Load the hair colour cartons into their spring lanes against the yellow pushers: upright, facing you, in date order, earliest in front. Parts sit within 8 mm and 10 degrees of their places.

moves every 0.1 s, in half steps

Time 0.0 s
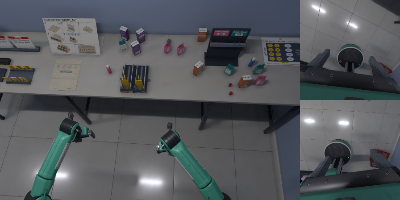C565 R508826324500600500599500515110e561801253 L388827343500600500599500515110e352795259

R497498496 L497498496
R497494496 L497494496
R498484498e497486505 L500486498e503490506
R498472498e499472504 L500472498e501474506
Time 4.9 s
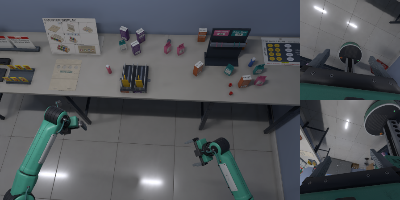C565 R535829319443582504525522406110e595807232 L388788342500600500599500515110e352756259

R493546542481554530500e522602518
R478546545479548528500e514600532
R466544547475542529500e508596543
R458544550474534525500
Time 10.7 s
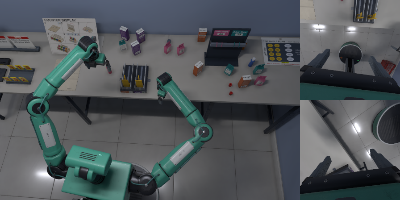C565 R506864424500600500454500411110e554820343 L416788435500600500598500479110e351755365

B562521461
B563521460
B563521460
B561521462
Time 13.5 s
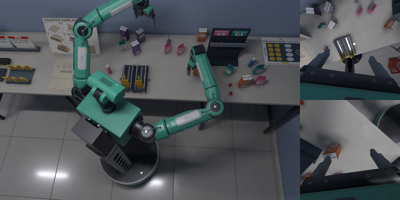C565 R557863469500600500424500435110e572820378 L478788513500600500582500443110e394755477

R506502511500500500494
R518510529500500500482
R530520552
R540526564500502498489
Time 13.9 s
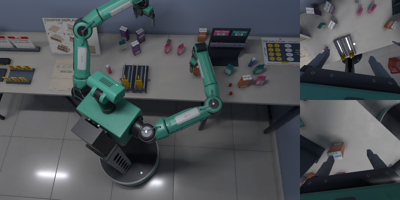C565 R562867477499600500424499435082e571821383 L478788513500600500583500443110e394755477

R543526567
R540524564502502498495
R529516550
R520510533
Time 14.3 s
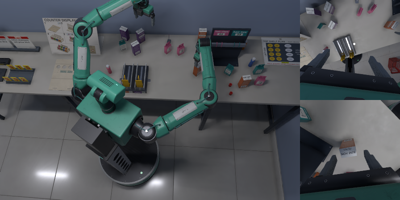C565 R570871489500600500423500436076e566824395 L478788513500600500582500443110e394755477

hold
R503500504
hold
hold
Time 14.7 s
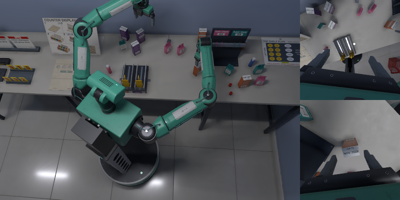C565 R571872490500600500423500436076e565824397 L478788513500600500582500443110e394755477

R492504503
R489510506500498500500
R489514508
R491512506
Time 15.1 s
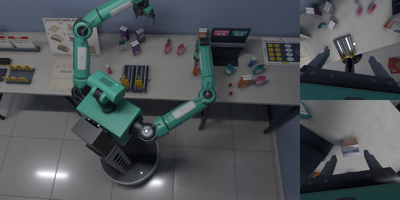C565 R570874492500600500424500435076e565825398 L478788513500600500583500443110e394755477

R492520503
R496532501
R498554498
R498572498
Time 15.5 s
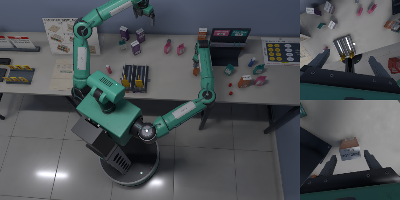C565 R569883492500600500424500435076e565829399 L478788513500600500582500443110e394755477

R498578498
R498574498
R498554498
R498534498
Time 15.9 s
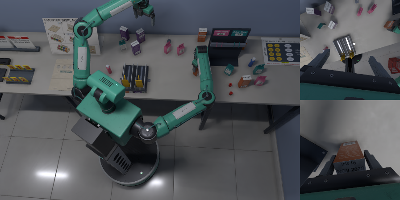C565 R569897492500600500424500435076e565836399 L478788513500600500582500443110e394755477

R498516498
hold
hold
R498496498500500500478
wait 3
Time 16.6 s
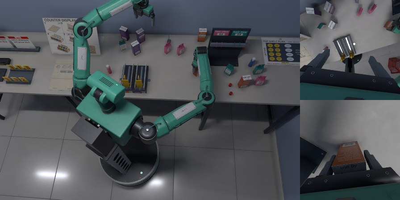C565 R569898492500600500424500435076e565837399 L478788513500600500583500443110e394755477

hold
hold
hold
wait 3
R498474498 L486514513e492514522
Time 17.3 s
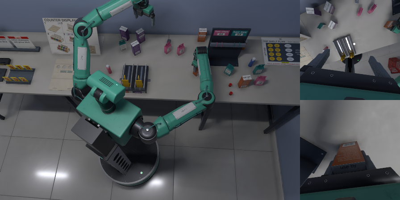C565 R569898492500600500424500435057e565837399 L478788513500600500582500443110e394755477

R498446498 L472532527502498500495e475526541
R498412500 L456554549e456542563
R496394501 L446566561504496497492e448542560
R496380501 L439574568504496497500e445540553
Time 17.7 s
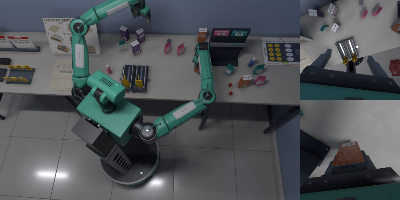C565 R569883492500600500424500435057e565830399 L471798522501600501583500445101e385761486

R495382497500498500500 L441574566506496499496e447546554
R491390485500494500500 L443574565506496499500e450550552
R481408473500488500500 L445574565504496499496e455548545
R462436450500476500500 L443574565504496499500e455556545
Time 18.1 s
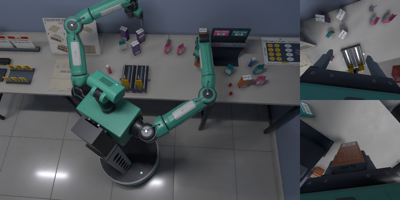C565 R567861490500600500427500432057e565820397 L459814536501600505585501447093e373770496

R445464431500466500500e525484445 L444570563504496499497e459556542
R434486416500460502500e529494434 L444572563506496499500e462554535
R429494409498456502500 L444572563506498499496e462560537
R426500406498454502500 L443574565504498499500e464562535
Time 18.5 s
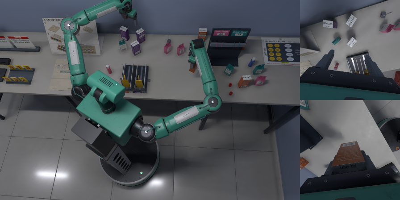C565 R555857474500600501448501414057e570817383 L448829550502600508586502449086e363782504

R424500408498456502500 L445572565504496499496e470550526
R426502408498456502500 L445574565506496499500e472554523
R426500408498454500500 L444574563506496499497e472562525
R424500408500454500500 L443574565504496499500
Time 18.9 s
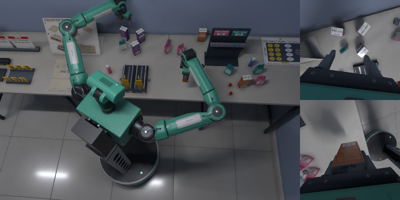C565 R540857455500600501478501402057e574818370 L436845564502599511588503452079e355793509

R421498411500452502500 L444574563504496499497
R414500416498450502500 L451580556506496499500
R409500425498450500500 L463580543
R399500437498448500500e498494513 L476570527
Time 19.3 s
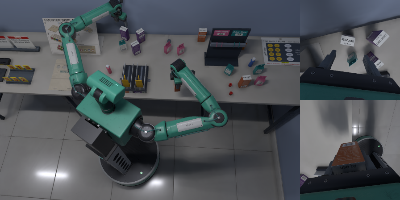C565 R523857438501600501513501401057e575819364 L427862576503599513589504454076e350803512

R396500452498448502500e492488534 L488550510
R388500467498446502500e485484562 L496526501
R385498480500446502500
R384498497500448502500
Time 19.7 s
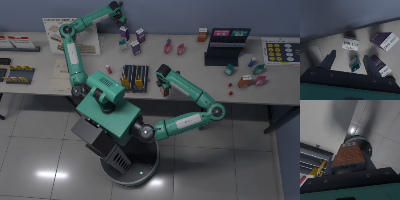C565 R501857431500600501548500412057e573816375 L425869578503599514589504454076e350806513

R382500509500450502500
R384500521498452500500e447482621
R387498525500454500500
R387496527500456502500
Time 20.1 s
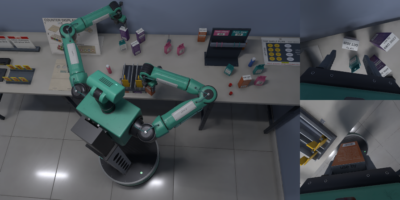C565 R477857435500600500576500435057e561811399 L425869578503599514589504454076e350806513

R387498527500456502500
R389498528500456502500e415496601
R389500528502454500500e409496594
R391500528502456500500e409494582
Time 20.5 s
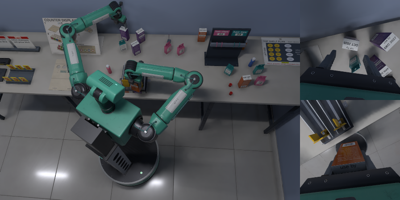C565 R453857442500600500593500462057e543810421 L425869578503599514589504454076e350806513

R393504526500456502500
R409522523500462502500
R430540517502470502500
R461548509502484502500
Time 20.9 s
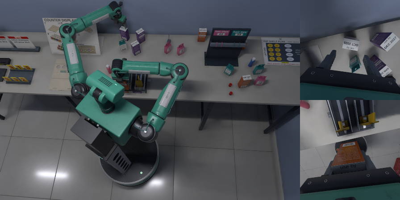C565 R434862447500600500599500489057e525812435 L425869578503599514589504454076e350806513

R484542503500494500500
R498526498500498500500
hold
hold
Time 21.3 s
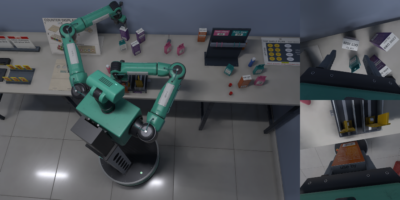C565 R432868448500600500600500492057e523816437 L425869578503599514589504454076e350806513

hold
hold
hold
R503498495 L501496494
hold
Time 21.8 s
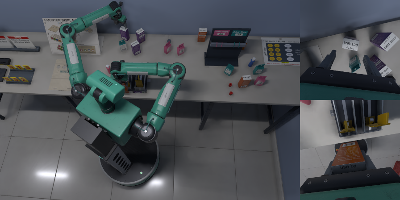C565 R432868448500600500600500492057e523816437 L425869578503599514589504454076e350806512

hold
hold
R502474498 L506502509
R502452498 L510508521
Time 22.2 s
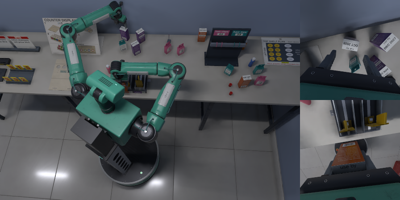C565 R432865448500600500600500492057e524815436 L426869579503599514589504454076e350806513

R502442498 L513512524
R502450498 L510512521502500500500
R499470496 L506516511
R499488496 L502524502
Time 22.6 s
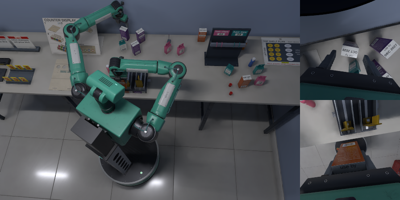C565 R432857447500600500600500492057e523810435 L427873583503599514589504454076e355808514

L500542498e511512506
L500560498e512520508
L499570496e508538513
L499572496e505554515
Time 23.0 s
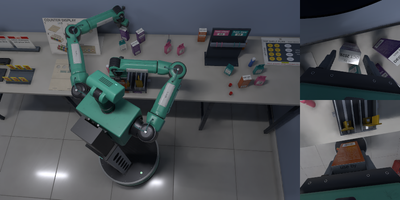C565 R432857448500600500600500492057e523810435 L427886583503599514589504454076e355812516

L500568498
L500558498
L501538496
L501524496
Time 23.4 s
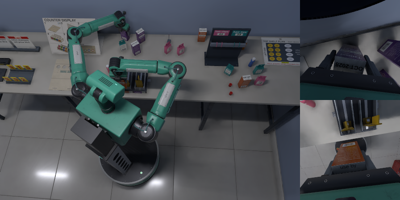C565 R432857448500600500600500492057e523810435 L427897583503599514589504454076e356819517

L501510496
hold
hold
L500496498500500500478
hold
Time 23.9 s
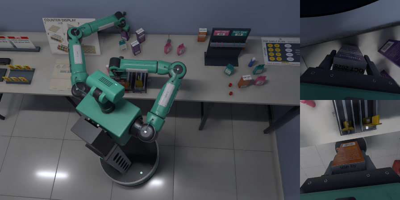C565 R432857448500600500600500492057e523810435 L427898583503599514589504454076e356820517

hold
hold
hold
hold
hold
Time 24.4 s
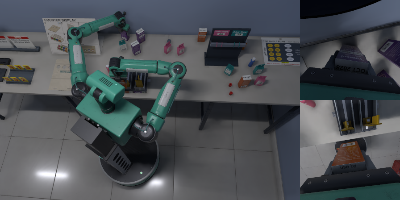C565 R432857447500600500600500492057e523810435 L428898583503599514589503454057e356820517

hold
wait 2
R524494496500510500500 L500474498
R550492493500522500500 L500446498
R581488489500536500500 L503410495
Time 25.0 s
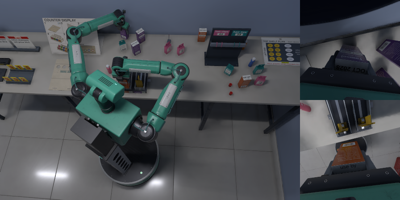C565 R439856447500600500598500482057e528810433 L427892583503599514589504454057e355818517

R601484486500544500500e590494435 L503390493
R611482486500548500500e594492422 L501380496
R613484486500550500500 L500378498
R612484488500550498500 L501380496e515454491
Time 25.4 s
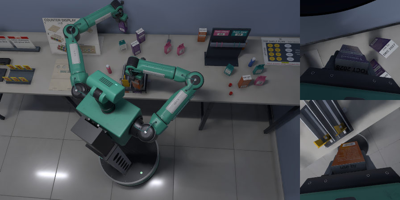C565 R461853445499600500586501449057e546809417 L427868583503599514589504454057e354810515

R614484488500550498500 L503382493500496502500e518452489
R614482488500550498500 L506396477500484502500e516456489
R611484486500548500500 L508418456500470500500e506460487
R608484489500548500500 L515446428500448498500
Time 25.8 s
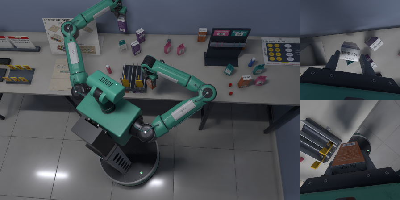C565 R485850443499600500563500422057e562809398 L429848577501599515595504468054e355800512

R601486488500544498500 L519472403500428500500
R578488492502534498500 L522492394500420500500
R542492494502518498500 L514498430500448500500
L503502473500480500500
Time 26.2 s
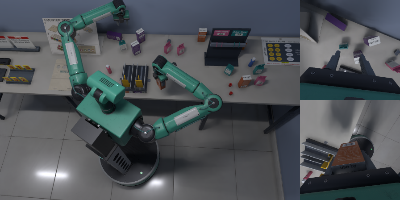C565 R499849441500600501546500411057e568811384 L433846561495599514599504511054e353795509

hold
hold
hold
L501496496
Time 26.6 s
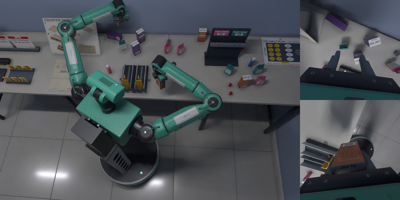C565 R498849442500600500546500411057e568811384 L432847561495599514599504511054e353795509

L499496496500500500522
L499498496
R500498498
L499498496
hold
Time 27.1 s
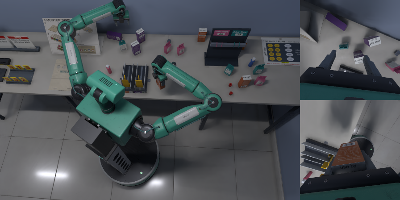C565 R498849442500600500546500411057e568811384 L432847561495599514599504511076e352795509

L499496496
L498502502500504500500
L495522517500516500500
L493546538500530500500
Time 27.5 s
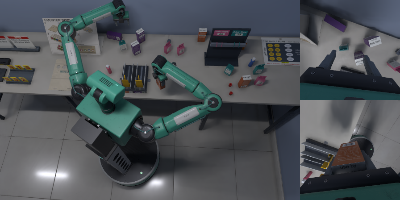C565 R498849442500600500546500411057e568811384 L432849564496599514600504504076e352796509

L488570555500542500500
L483584566500552500500
L482588568500556500500
L486576559500550500500e517542517
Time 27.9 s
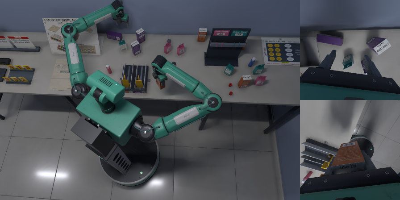C565 R498849442500600500546500411057e568811384 L429867577501599514595504468076e353806513

L490556545502538500500
L495534527502526500500
L498514511
L500502500
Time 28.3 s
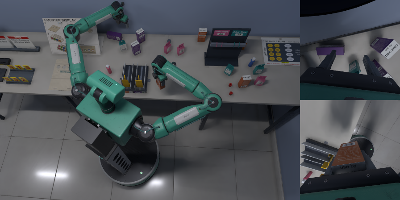C565 R498849442500600500546500411057e568811384 L428874583503599514589504454076e354811515

hold
hold
R478500502500490500500 L491498497498482500500
R452500507500480500500 L481500497496458499497
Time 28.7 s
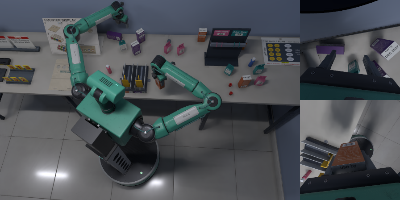C565 R495849442500600500550500414057e568811386 L427874583502599513592503462075e354811515

R421502512500466500500 L469502496495434495500
R401502516500458500500 L459504495495416493500
R389504518500452500500e441490598 L457504496494406491500e483498495
R387504518500452502500e432490596 L459502495494406489500e483496495
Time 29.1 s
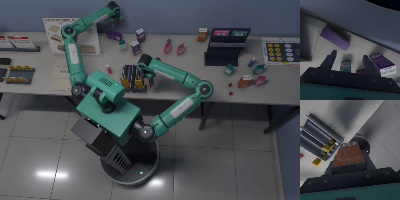C565 R475850446501600500574499433057e558809403 L419875583501600510598497521073e350811514

R391504518500452502500 L460502495496406489500e479498494
R391504516500452502500 L460504495498406488496
R391504518500452500500 L461502497500404488500
R391506518500452500500 L461502497502408489500
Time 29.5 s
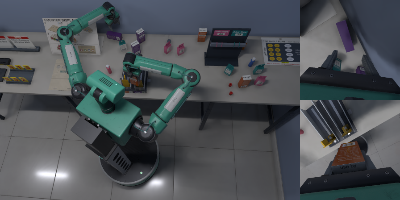C565 R452851451501600500592499462057e542808422 L410876582503600509563491577069e343811512

R395514517500454502500 L467508496503420491500
R405526513500458502500 L475516496503438493500
R432552508500468502500 L486526499503464495500
R456574506502478500500e465538531 L496532499502484498500
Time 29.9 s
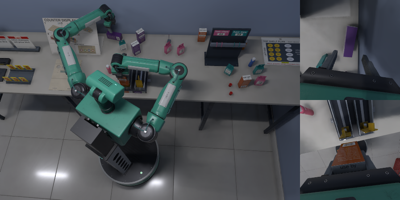C565 R434860454500600499599500488057e525812435 L405881583504599512529487595069e338812510

R481582506e485542519 L501524496
R496574511e498540511
R505548528500500502500e501532506
R506524542e499520504
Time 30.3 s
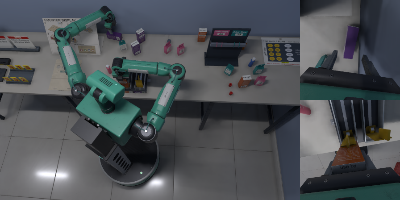C565 R433873458500600500600500491057e523820437 L406883582504599512529488595069e338814511

R506508542 L500496498
R504502532
R503498518
hold
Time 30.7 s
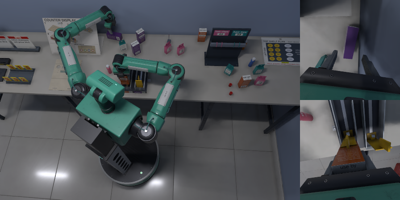C565 R434874464500600500600500491057e523821438 L406883583504599512529488595069e338813511

hold
hold
R502506498
R502514498
R500526498
